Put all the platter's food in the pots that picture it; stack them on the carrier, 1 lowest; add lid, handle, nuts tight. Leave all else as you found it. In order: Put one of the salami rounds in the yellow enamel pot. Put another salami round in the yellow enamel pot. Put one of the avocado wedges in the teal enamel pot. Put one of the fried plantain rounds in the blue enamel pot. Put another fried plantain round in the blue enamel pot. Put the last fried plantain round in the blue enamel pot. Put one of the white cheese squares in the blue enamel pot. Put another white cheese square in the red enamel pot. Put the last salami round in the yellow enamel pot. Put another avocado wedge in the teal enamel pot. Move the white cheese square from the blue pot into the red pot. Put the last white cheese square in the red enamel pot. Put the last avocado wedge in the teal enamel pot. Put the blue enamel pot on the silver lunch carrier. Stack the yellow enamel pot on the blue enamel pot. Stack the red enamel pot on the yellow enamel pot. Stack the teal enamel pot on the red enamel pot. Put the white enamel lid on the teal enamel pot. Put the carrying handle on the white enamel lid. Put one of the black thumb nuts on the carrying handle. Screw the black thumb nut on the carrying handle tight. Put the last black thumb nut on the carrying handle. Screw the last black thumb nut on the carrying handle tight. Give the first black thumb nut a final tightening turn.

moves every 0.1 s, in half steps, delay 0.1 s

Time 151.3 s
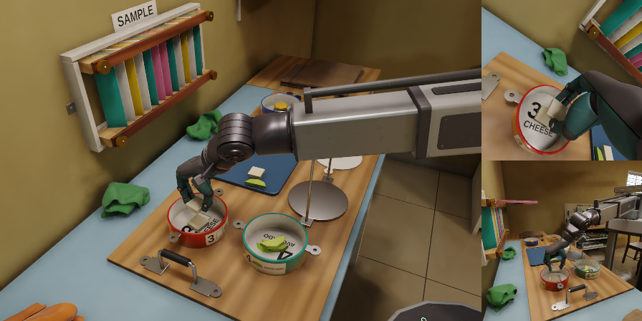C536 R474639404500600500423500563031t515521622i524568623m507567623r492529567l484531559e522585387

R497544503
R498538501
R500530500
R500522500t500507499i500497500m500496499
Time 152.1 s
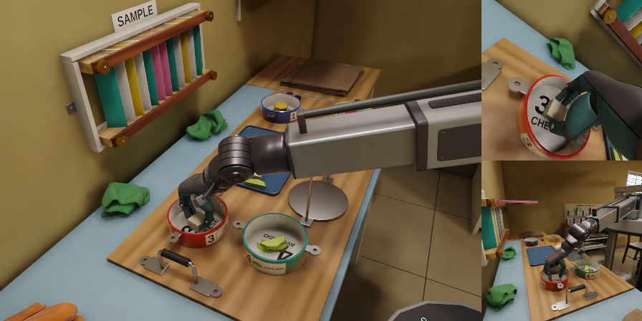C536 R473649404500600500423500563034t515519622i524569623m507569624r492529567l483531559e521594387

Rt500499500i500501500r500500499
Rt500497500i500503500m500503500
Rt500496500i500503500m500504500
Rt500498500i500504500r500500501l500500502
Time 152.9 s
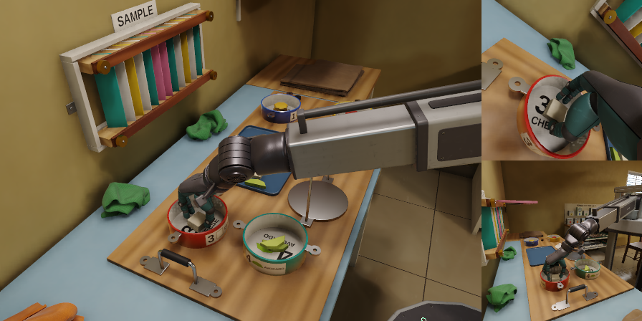C536 R473649404500600500423500563041t515518622i524574623m507576623r491530573l482531565e522594387

Rr500501503l500501502
Rm500499500l500501502
R498496501r500500502l500501505
R498476501r500500502
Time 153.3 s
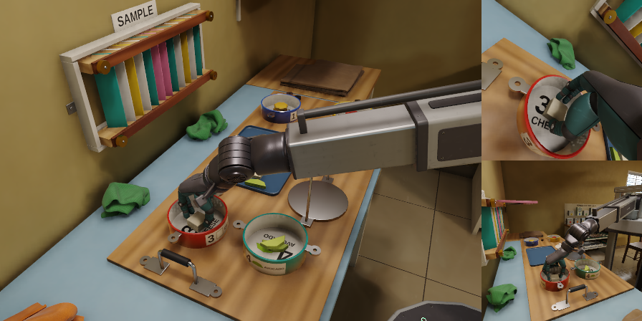C536 R473649404500600500423500563040t515520622i524574623m507575623r492531576l482532568e522593387

R502456506t500499500i500501500m500501500
R514454522t500496500i500505500m500505500
R526460541502498499500
R540474563502496499500
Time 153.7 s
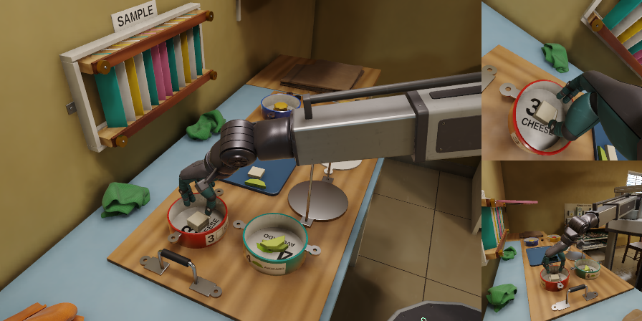C536 R476640408500600500422500563046t515517622i524578623m507579623r492531578l482532570e525585391

R550484581500494500500
R554488588500494500500
R554488588500494500500
R554490586500494500500
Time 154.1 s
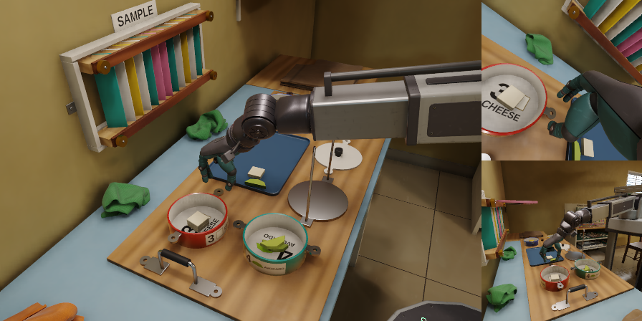C536 R486637424500600500420500560048t515516622i524579623m507580623r492531578l482532570e533583402

R554490586500496500500
R555490587499496498500
R555488587500494500500
R553490587502494499500
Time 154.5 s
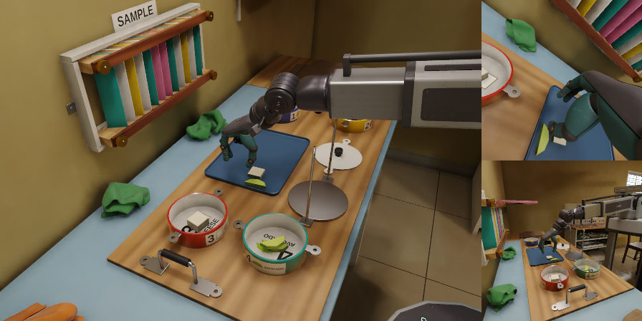C536 R500634445500600499417500556048t515516622i524579623m507580623r492531578l482532570e548580423

R551490583502494499500
R544492571
R533494553500498500500
R518496529
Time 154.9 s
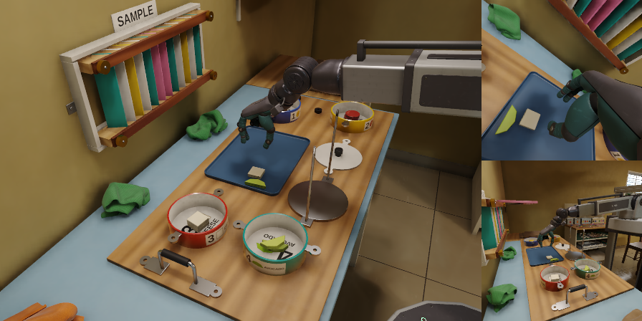C536 R509632460500600500415500553048t515516622i524579623m507580623r492531578l482532570e556579436

hold
R498500501
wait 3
R499500498
hold
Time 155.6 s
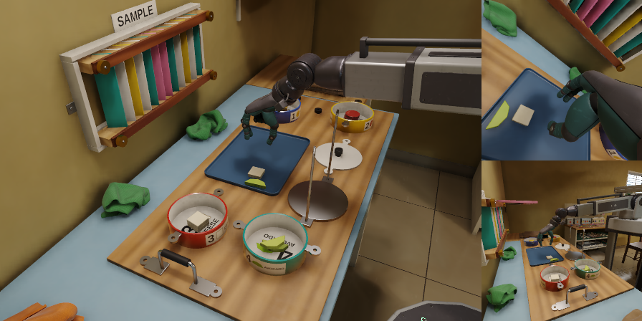C536 R510632461500600500415500553048t515516622i524579623m507580623r492531578l482532570e557579437

hold
R497500500
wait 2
B501502500
B505509500
B510520500
